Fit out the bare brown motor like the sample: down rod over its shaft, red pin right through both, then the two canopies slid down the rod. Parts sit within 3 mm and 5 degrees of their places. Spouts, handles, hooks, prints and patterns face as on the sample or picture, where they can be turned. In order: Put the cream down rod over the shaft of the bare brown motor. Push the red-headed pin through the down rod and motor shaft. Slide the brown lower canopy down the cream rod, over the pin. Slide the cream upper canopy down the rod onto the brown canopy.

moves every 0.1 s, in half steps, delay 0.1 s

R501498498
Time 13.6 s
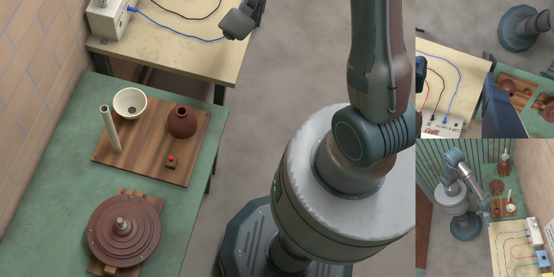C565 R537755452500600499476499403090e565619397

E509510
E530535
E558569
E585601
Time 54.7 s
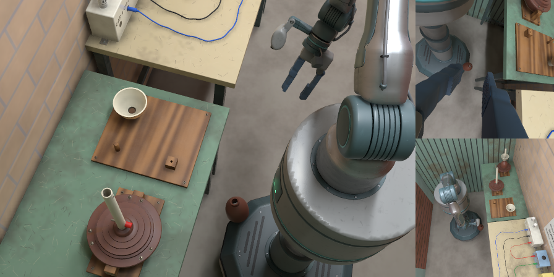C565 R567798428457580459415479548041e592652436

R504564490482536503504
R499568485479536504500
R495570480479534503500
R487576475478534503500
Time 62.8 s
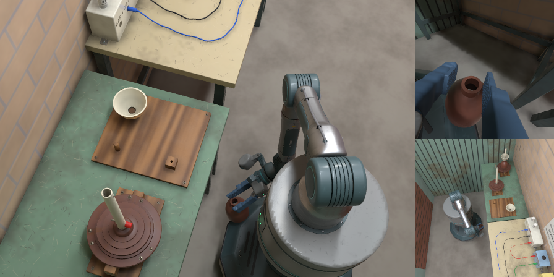C565 R535947398423555468475520595050e584820442

R494504494
R494502494
hold
hold
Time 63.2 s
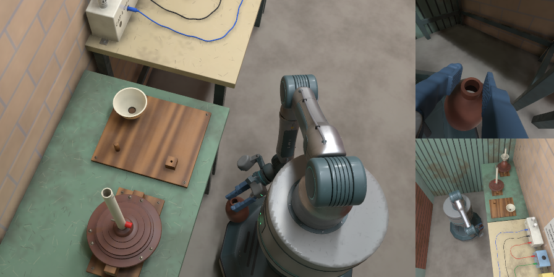C565 R534948397423555468476520595042e582821442

R500498498
R500498498500500500460
hold
hold
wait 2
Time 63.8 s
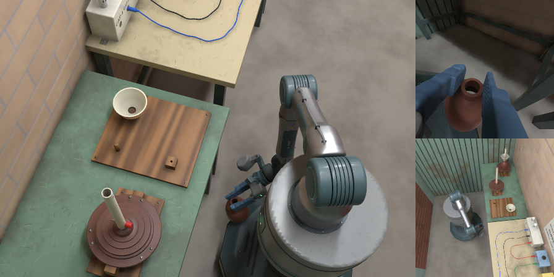C565 R534948397423555468476521595033e582821442

hold
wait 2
R502488500
R502476500
R506462500
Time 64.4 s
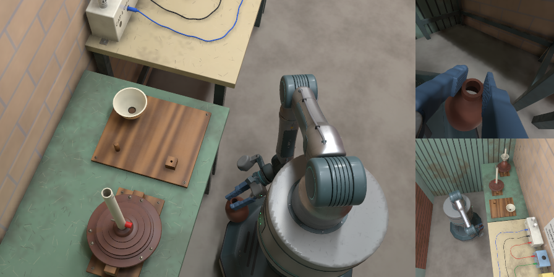C565 R534947397423555468476520595032e582821442

R510458500
R520458499
R528460497
R528468497
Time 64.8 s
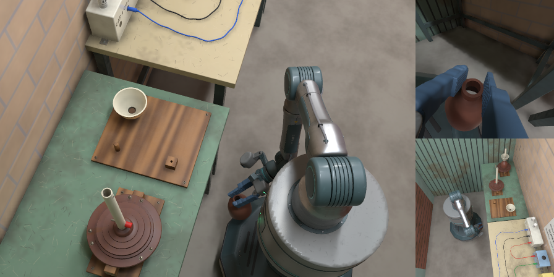C565 R537939397423555469476520595032e585814445

R520478497
R510488500
R504494498
hold
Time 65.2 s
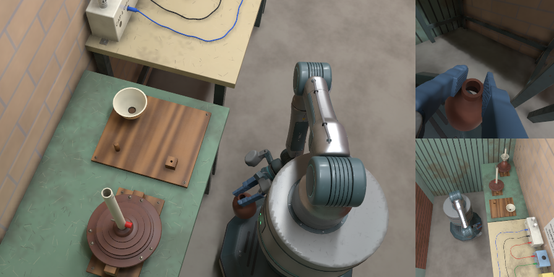C565 R540935397423555468476521595032e591810446

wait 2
R502484502
R504468506502500502500
R507440514
R507418516502498504500
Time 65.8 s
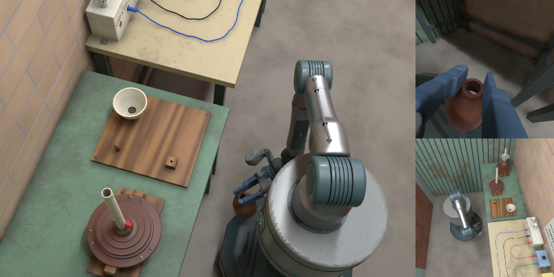C565 R541933397423555469476520595032e591808447

R509402520504498506500
R508396518504500506500
R510392520502500506500
R508392520502500506500
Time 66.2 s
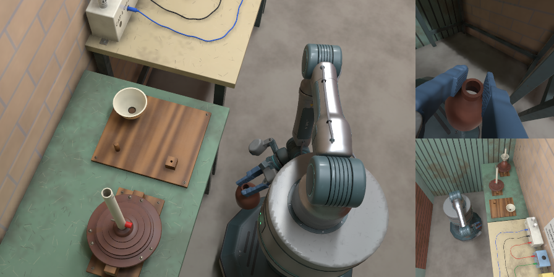C565 R542915401422554470475517595032e595791451

R510394520502500506500
R510394520504500506500
R510394520504498506500
R509392520504498506500
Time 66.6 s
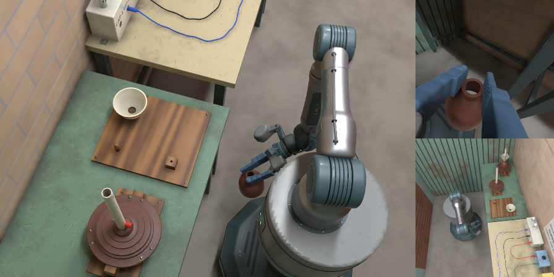C565 R544894405420553471475514596032e599770451

R509394521502500506500
R509394521502500506500
R509394519504500506500
R511394519504500506500
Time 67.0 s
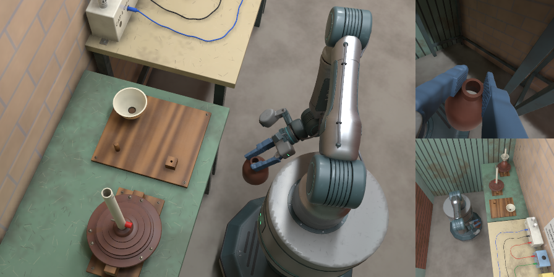C565 R546873409419551472474511596032e601748446

R510394519503500506500
R510394521503500506500
R510394521503500506500
R511394522503500506500
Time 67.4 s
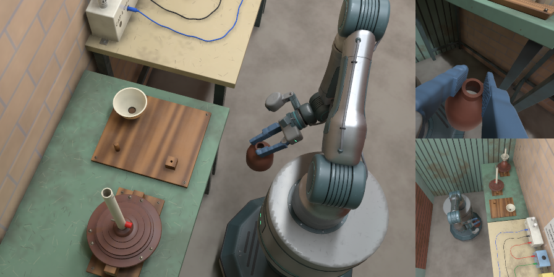C565 R548852413417549474474507596032e603726436

R511392522503500507500
R509392522503500507500
R509394520503500507500
R509394520
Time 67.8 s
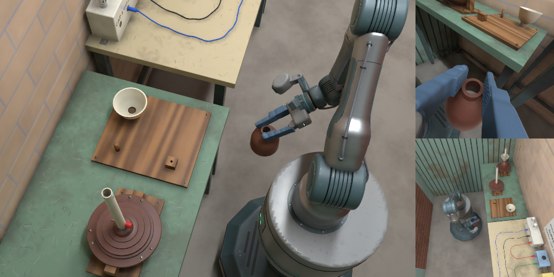C565 R550830417415547475474504596032e602706421

R508394520503498505500
R504392519503498505500
R500392518501496506500
R496392517501496504500
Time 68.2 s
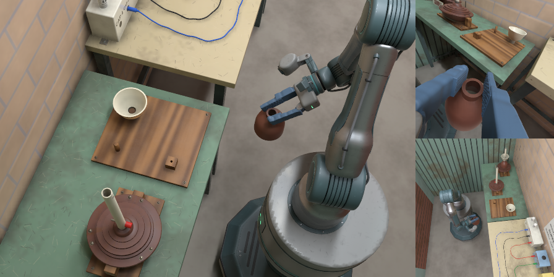C565 R551809421414545475473501596032e600692404

R494392515501494504500
R491390512501494504500
R487392511501494504500
R483392509499492502500
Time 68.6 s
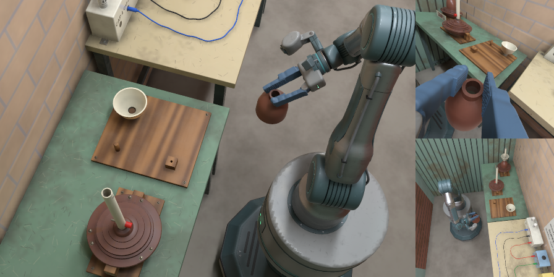C565 R550788424414544472469500595032e595683387

R477392505499492502500
R473394499499490502500
R467396493499490502500
R462398486499490502500
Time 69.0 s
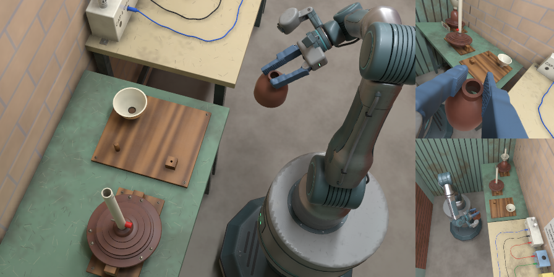C565 R546767424416544467464500593032e591679373

R455404476499490502500
R451410467501488503500
R444418459499488502500
R439426450499488502500
